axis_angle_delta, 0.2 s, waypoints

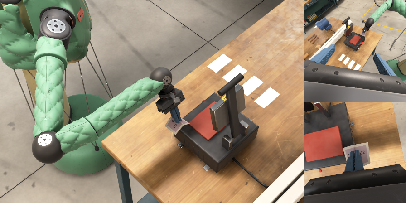R 607 -547 1083, 33 -33 -89, -70 -71 0, 2. L 740 5 1565, -4 -82 -57, -89 28 -35, 110. Camera 585 -1629 2688, -4 59 -81, 100 4 -3

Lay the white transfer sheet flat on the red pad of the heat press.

right position: 4.8 3.0 -0.1; rotation: -0.77 -0.63 -0.03 1.0; gripper: 0.3
left position: 0.1 0.0 -0.1; rotation: -0.90 -0.37 -0.22 0.1
